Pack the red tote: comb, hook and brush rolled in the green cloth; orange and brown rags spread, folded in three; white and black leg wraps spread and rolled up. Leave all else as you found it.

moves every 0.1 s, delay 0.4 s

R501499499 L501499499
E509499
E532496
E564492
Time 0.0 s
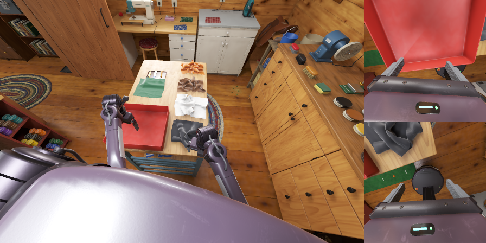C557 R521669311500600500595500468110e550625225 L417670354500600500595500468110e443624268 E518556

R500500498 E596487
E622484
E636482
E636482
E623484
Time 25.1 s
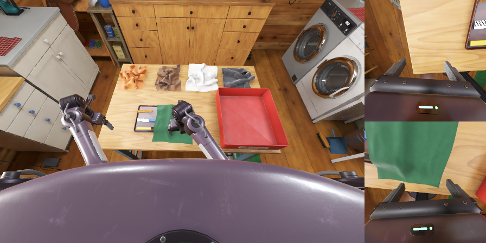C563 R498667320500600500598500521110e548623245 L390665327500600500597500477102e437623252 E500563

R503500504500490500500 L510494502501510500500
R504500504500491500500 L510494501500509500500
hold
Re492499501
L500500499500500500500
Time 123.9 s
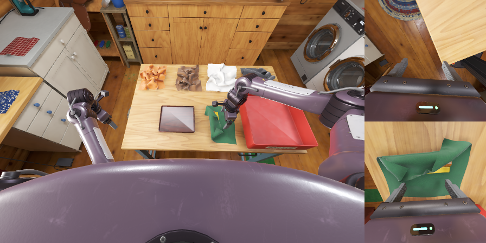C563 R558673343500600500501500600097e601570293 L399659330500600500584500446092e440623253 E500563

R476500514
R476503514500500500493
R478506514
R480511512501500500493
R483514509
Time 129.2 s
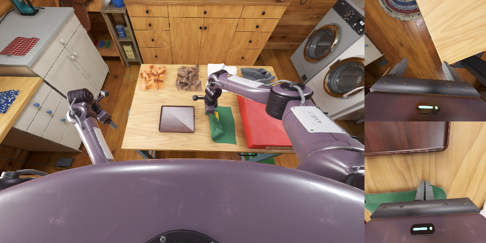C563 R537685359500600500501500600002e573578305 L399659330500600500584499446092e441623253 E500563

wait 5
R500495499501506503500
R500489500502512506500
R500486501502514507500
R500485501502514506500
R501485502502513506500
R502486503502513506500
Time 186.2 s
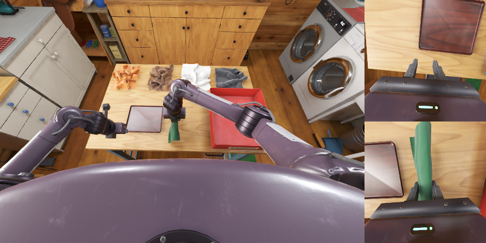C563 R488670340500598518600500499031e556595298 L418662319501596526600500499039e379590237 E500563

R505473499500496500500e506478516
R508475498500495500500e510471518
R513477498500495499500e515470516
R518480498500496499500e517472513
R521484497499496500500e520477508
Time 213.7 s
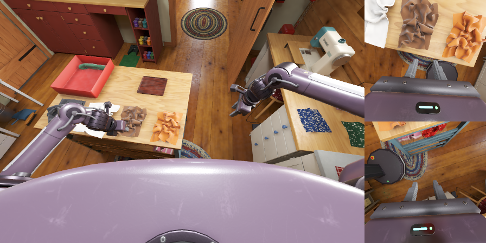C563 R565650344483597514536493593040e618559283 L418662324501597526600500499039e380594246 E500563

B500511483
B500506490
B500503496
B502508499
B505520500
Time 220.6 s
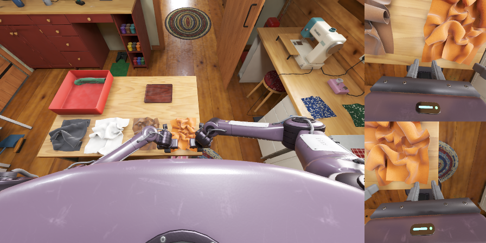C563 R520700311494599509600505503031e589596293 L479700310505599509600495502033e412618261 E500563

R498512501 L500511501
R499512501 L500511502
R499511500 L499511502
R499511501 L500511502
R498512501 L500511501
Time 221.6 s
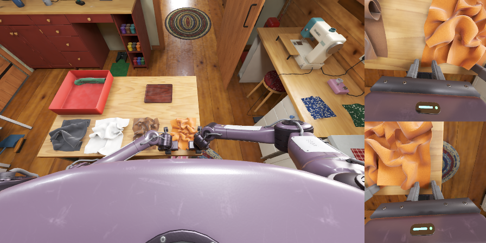C563 R519710310494599509600505503031e584600292 L479710309505599509600495502033e413617263 E500563

R500503501500500500496 L500504502500500500494
hold
L499504502
R499503501
hold
hold
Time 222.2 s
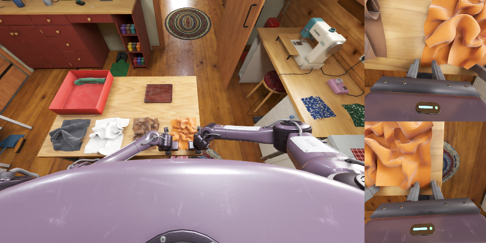C563 R519710311495599509600505503031e584600292 L479710310504600509600496502033e414618264 E500563

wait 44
R499503501499500501494 L500504502500500499494
hold
L500504502500500500494
R499503501500500500500
hold
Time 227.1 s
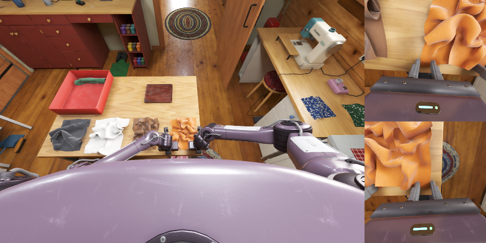C563 R519710311495599509600505503028e584600292 L479710310504600509600495502028e413618263 E500563

R500503501
R500503501500500500496 L500503502500500499495
hold
hold
L499504502
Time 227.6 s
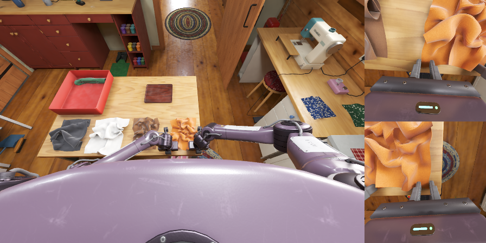C563 R519710311495600509600505503022e584600292 L479710310504600508600495502022e414618263 E500563

hold
hold
R501503501500500500494 L499503501500500501495
hold
L500504501500500500500
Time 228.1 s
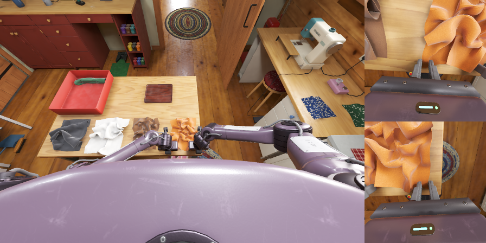C563 R519710311495599509600505503018e584600292 L479710310505600508600494502017e413617263 E500563

hold
hold
hold
R501504502500500500497 L499504501500500500496
R501504502500500500505
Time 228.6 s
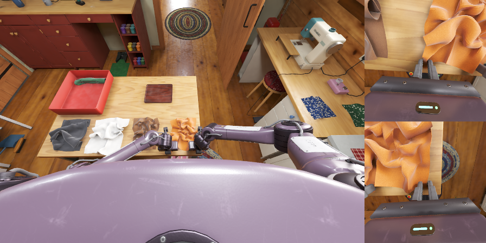C563 R519710310495599509600505503013e584600292 L479710310505600509600495502013e413617263 E500563

R501504501500500500508 L499503501500500501496
L498503501500500501504
hold
hold
R501504501500500500497 L499504501500500500504
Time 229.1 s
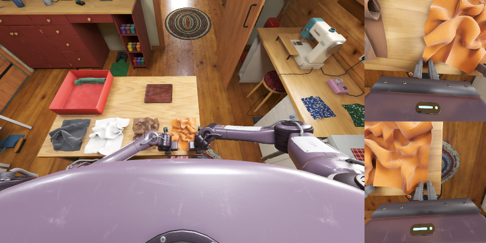C563 R519710310494599509600506503009e585600292 L479710310505599509600495502010e413617263 E500563

Le492498498
L498504501
hold
hold
hold
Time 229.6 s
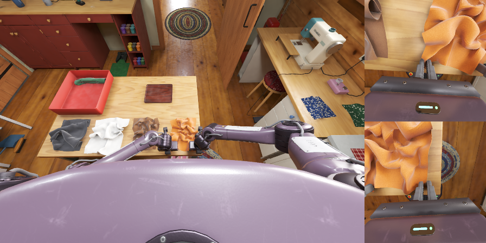C563 R519710310494599509600506503009e585600292 L479710310505599509600494502007e413617264 E500563

hold
hold
R500504502499500499509
hold
R500504502500500500500
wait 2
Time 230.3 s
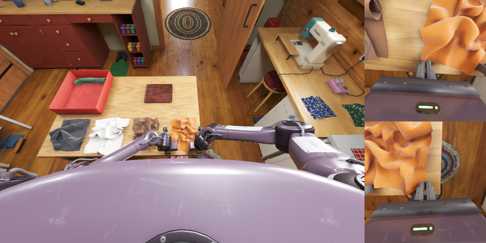C563 R519710310494599508600505503005e585600292 L478710310505599509600494502004e412617264 E500563

R500502501 L500501501500500500500
hold
L500502502
hold
hold
R500502502500500500497 L500502502500500500497
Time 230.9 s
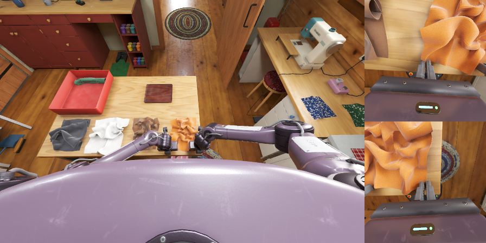C563 R519710310494599508600506503005e585599292 L479710309506599509600494502003e412617263 E500563

hold
hold
R499502501500500500504 L500502502500500500504
hold
R500502501500500500490 L500502501500500500504
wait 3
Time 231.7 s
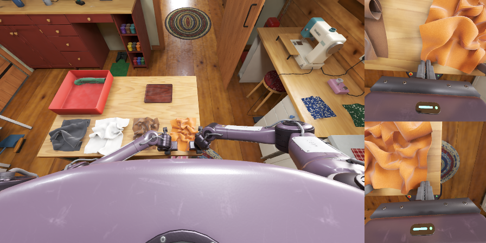C563 R519710310494599508600506503000e585599292 L479710310506599509600494502002e412617263 E500563

hold
hold
hold
R500497502 L498496502
R500491503 L495491503
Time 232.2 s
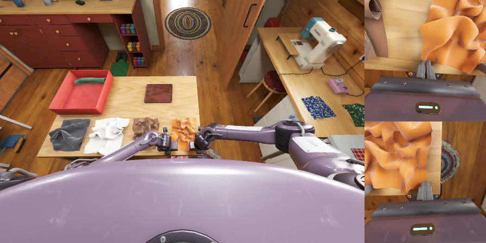C563 R520710310494599509600506503000e585599292 L479710309506599509600494502002e412617263 E500563

R500489504 L495489503
R501489504 L495490503
R501489503 L495489503
R501489503 L496489503
R501489503 L496489503
R501490503 L495489502
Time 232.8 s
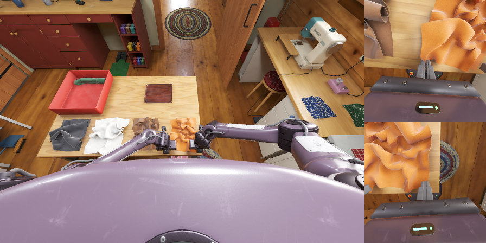C563 R520705311494599509600506503000e587598292 L477705310506599509600494502002e410616262 E500563

R501490503 L495490502
R501490503e508493501 L495490503
R501494503 L497494503
R500500501
hold
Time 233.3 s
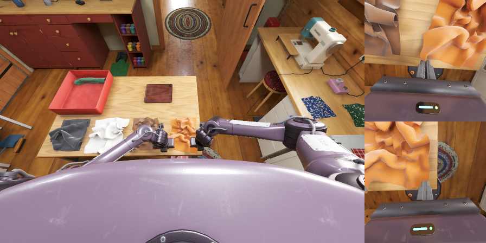C563 R520697312494599509600506503000e590595292 L474697311506599509600494502002e408616260 E500563

hold
R499507498499500499513
R498511494498500498527
R497513492498500497500
R497513492499500497540
R498513492499500498500
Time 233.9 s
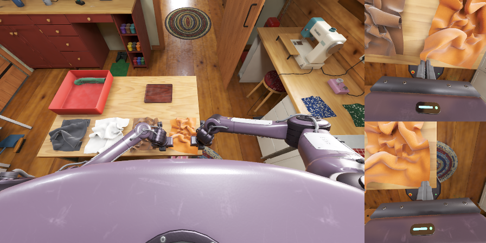C563 R521696312494599509600505503000e590594293 L473696311506599509600494502002e408616259 E500563

R498513493498500498500
R499512496
R500511499
R500510501
R500510502
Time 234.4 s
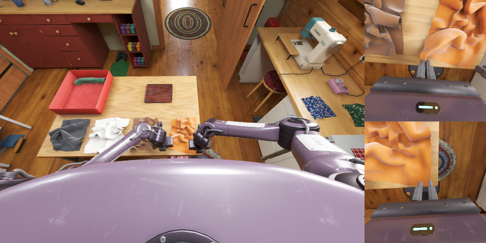C563 R519702307499600506600501503028e585598293 L473696311506599509600494502002e408616259 E500563

R500510501
R500510501
R500510501
R499510501
hold
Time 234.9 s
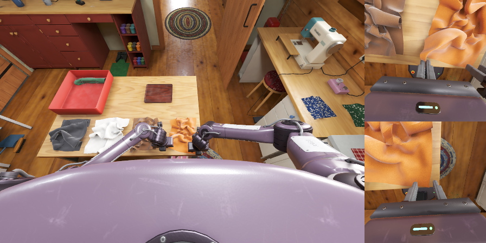C563 R519707306500600505600500503040e583600292 L473696311506599509600494502002e408616259 E500563

R500503502500500500494
R500504502
R500503501500500499493
R499503501
hold
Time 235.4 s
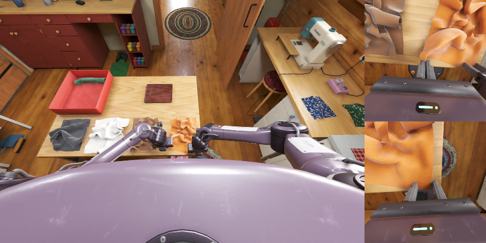C563 R519710306499600505600500503040e582601292 L473696311506599509600494502002e408616260 E500563

R499504502500500500493
hold
R500503501500500500493
R499503501
R499504501500500499493
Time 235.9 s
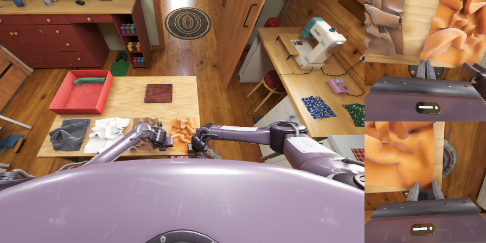C563 R518710306500600505600500503026e582601292 L473696311506599509600494502002e408616260 E500563

hold
R499503501500500500496
hold
R499504501500500500497
hold
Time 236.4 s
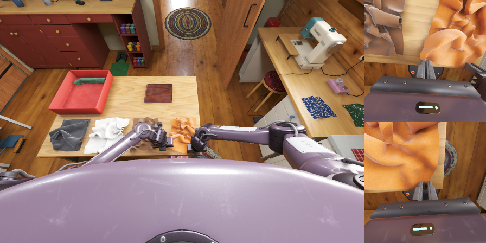C563 R518710306500600505600500503012e581602292 L473696311506599509600494502002e408616260 E500563

R499504501
Re502498500
R499504501500500500497
hold
hold
